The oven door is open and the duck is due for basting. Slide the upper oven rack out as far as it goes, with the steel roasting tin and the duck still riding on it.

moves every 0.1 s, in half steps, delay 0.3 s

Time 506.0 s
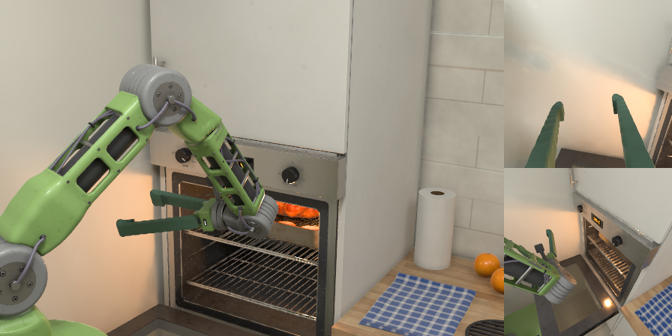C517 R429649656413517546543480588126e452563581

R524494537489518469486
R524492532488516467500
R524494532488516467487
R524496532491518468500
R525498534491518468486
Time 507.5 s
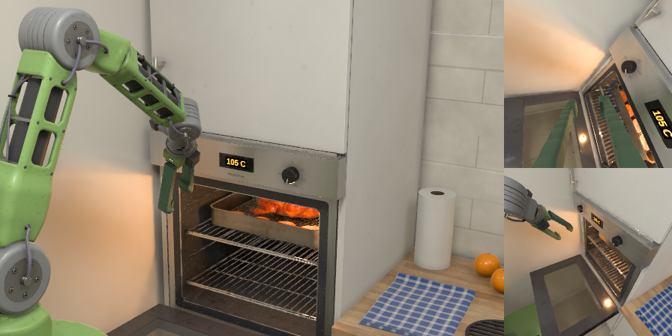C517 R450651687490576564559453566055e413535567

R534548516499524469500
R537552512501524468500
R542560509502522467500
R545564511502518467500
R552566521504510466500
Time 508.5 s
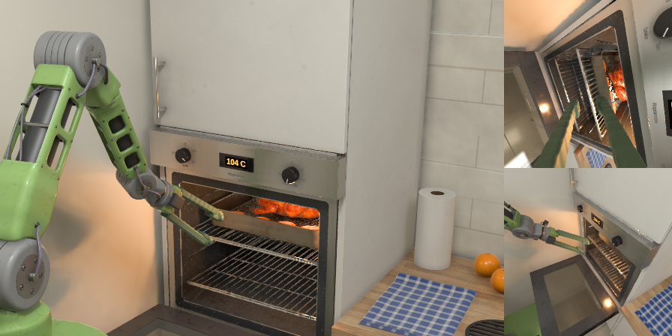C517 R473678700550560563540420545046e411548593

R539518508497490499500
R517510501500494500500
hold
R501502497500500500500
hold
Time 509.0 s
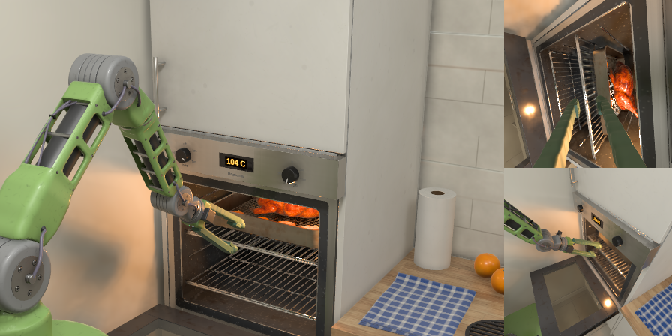C517 R487686709543557569530418549046e424560601

hold
R505510508
R514522522
R524536537
R532544549
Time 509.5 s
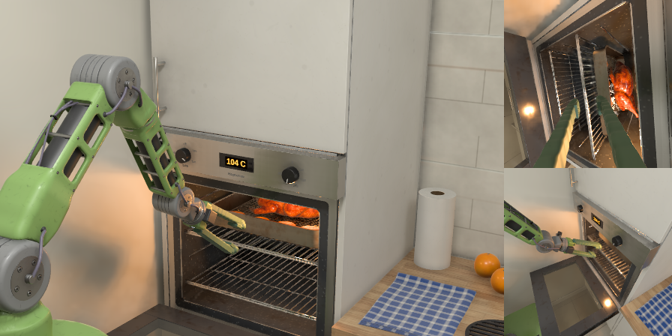C517 R487687708543557570530418549046e425561601

R531544547
R524534540500500500491
R516522528
R511514517
R505508508
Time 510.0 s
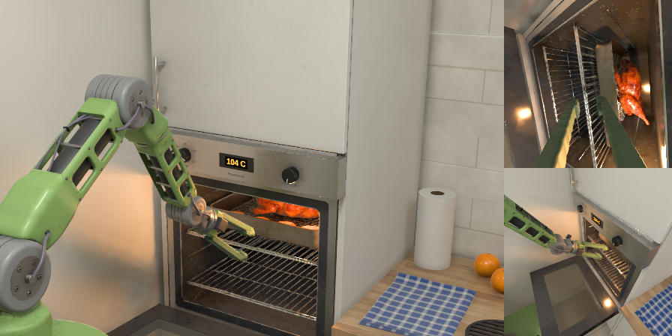C517 R494697719543558569530418549046e430572609

hold
hold
R500500500500500500463
hold
hold
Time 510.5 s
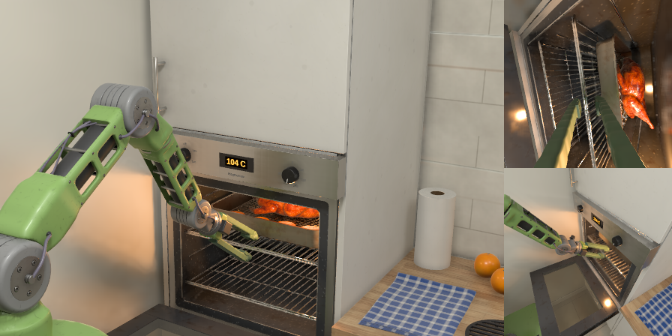C517 R496700723543558569530418549037e432577612

hold
hold
hold
hold
hold
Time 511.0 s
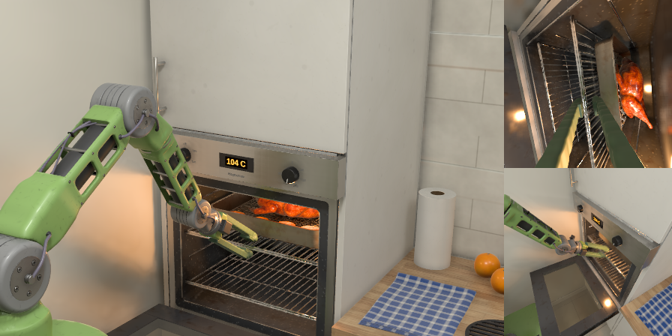C517 R496699723543557570530418548024e432577612

R498506497
R492506488
R484506475
R471506457
R464506442
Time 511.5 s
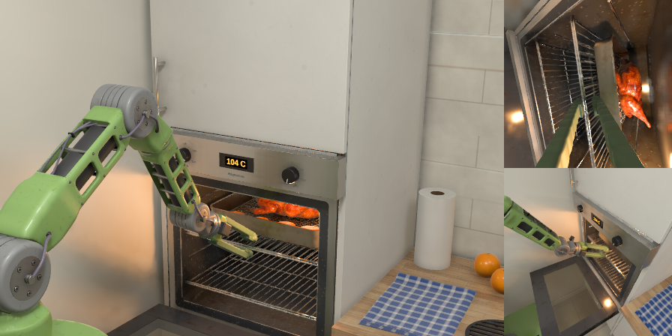C517 R496699723544555571529416546023e432577612

R457506430
R451506422
R448506417
R446506414
R447506415
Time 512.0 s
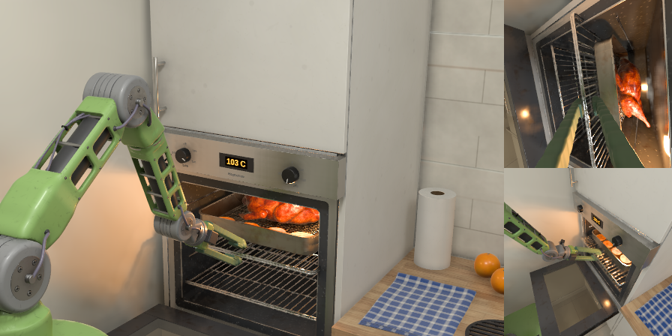C517 R487699708544554572529416545022e429571609

R447506415
R449506419
R455506424
R461506437
R469506449
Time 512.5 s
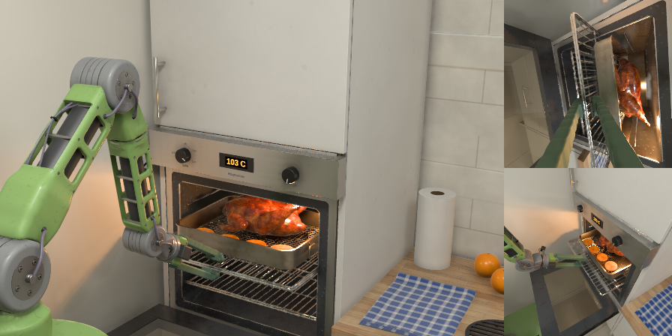C517 R472699685544553572528415545022e425562603

R476506460
R483506470
R487506477
R490506481
R492506484
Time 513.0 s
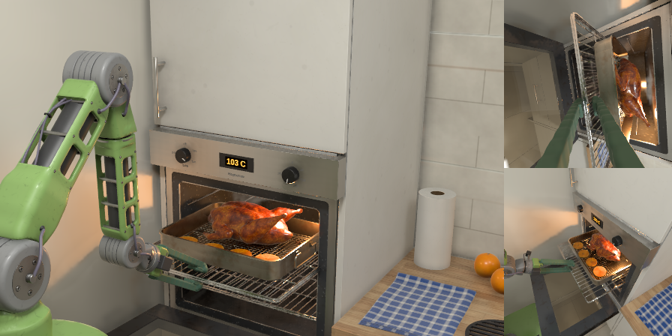C517 R463699670544554572529416546022e422559601

R495506489
R495506489
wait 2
R500500500500500500500
hold
R500500500
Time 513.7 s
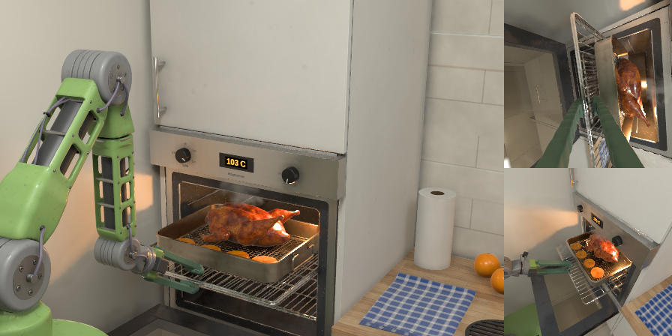C517 R462699668544554572529416546022e421558601

hold
R500500500500500500500
hold
hold
hold
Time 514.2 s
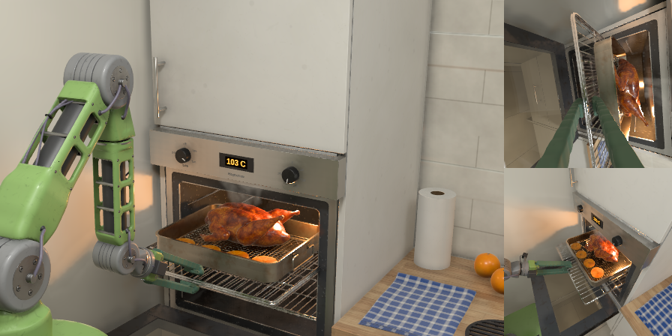C517 R462699668545552573527414544021e422560602

R500500500495500503527
R499502496490500507500
R496506491483500511500
R495506489485500510500
hold
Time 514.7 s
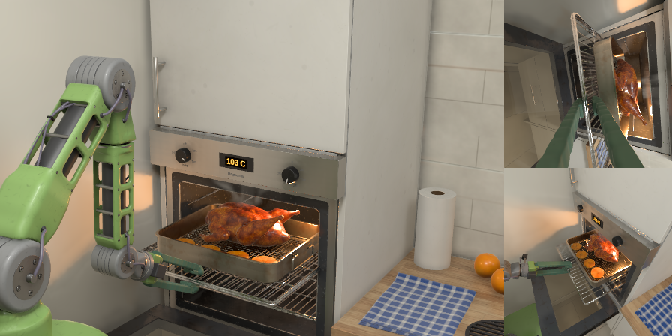C517 R462699668546549574526413542020e422562604

hold
hold
hold
hold
hold
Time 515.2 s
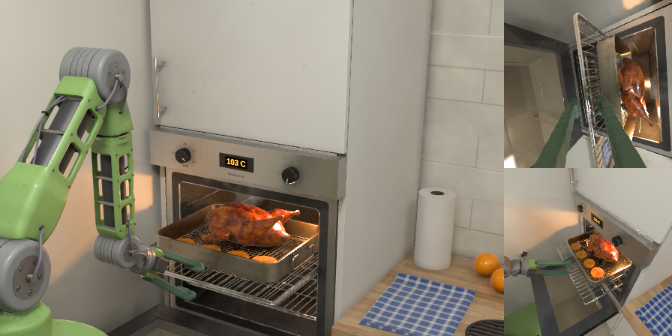C517 R461700666543557570530418548047e421557599

R499500498500500500505
R495498496498502501500
R487494494497504502517
R472484487493508504500
R460472479490512507529
R449458469488516508500
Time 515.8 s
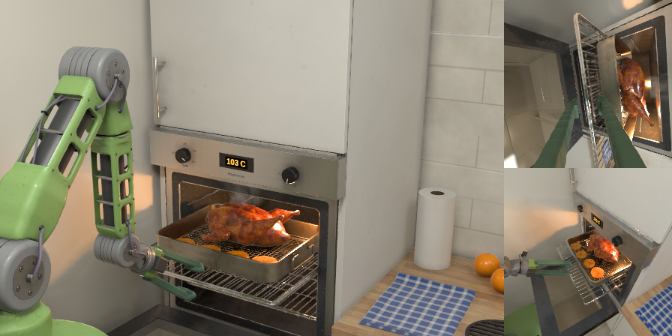C517 R461700666543557569531418548047e420556599

R442448466487518509520
R447452470488516508500
R459462477492510505500
R478478488495506503500
R493492497
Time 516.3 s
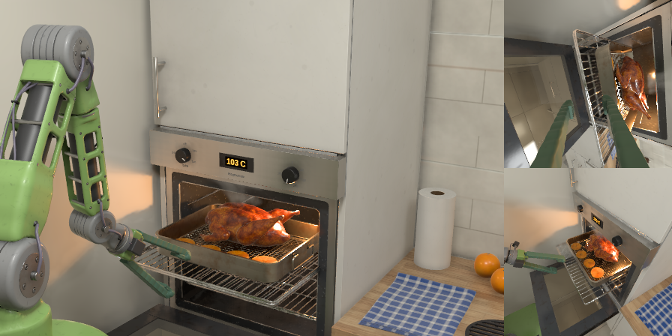C517 R449691660547565559541424551082e404543587

hold
R500500500
hold
R500500500
hold
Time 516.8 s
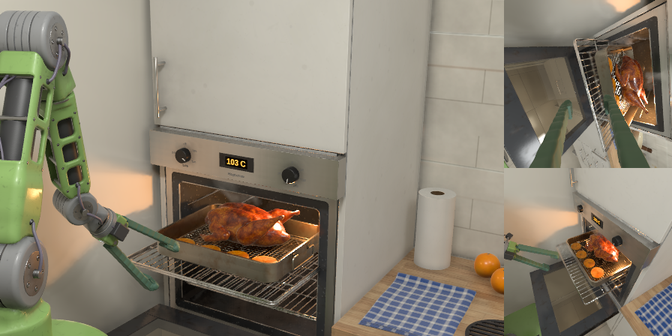C517 R443685656549569554546428551084e397538579

hold
hold
hold
hold
hold
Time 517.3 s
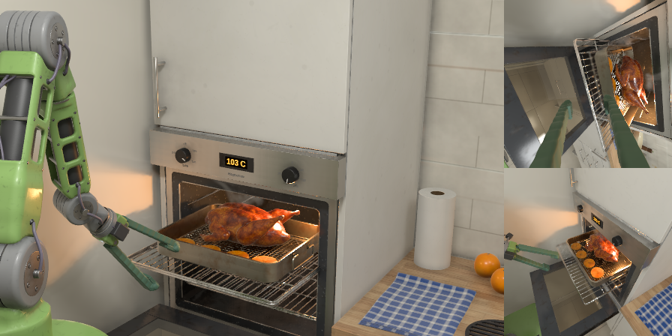C517 R443685656549569554546428551084e397538579

hold
hold
hold
hold
hold
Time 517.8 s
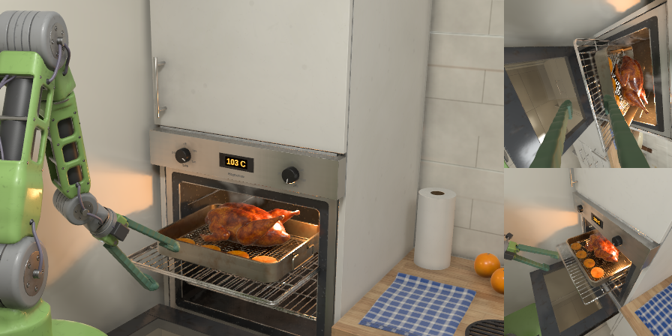C517 R443685656549569554546428551084e397538579

hold
hold
hold
hold
hold
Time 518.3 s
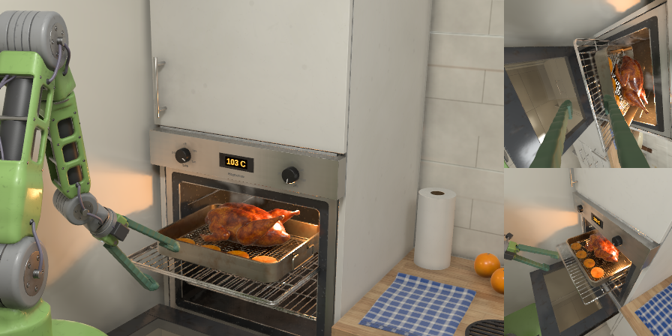C517 R443685656549569554546428551084e397538579

done
